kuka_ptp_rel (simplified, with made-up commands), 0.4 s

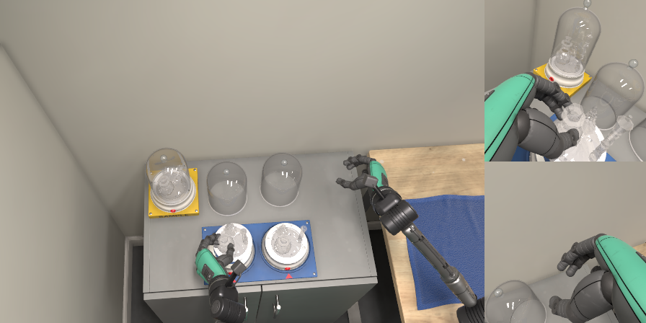R joints 32 33 -23 115 15 -77 93, 587 -176 268, 50 50 -71, 71 -71 0, 36, tips 15 21 124, 24 72 126, 6 72 125, -10 40 66, -22 39 60. L joints 7 34 -25 121 -6 -60 109, 520 159 145, 57 -52 -64, -68 -74 0, 21, tips 15 -30 124, 24 -67 125, 6 -63 125, -10 -43 56, -22 -42 51. Torso joints 319. Camera 136 219 1406, 43 -12 -90, -25 -97 1

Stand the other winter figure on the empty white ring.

R: PTP_REL {A1 0.04, A2 -0.04, A3 -0.04, A4 -0.09, A5 -0.02, A6 0.02, A7 -0.01}
R: GRIP(35.3)
L: PTP_REL {A1 -0.90, A2 -0.51, A3 -0.37, A4 -1.90, A5 -1.75, A6 2.68, A7 0.95}
L: GRIP(5.8)
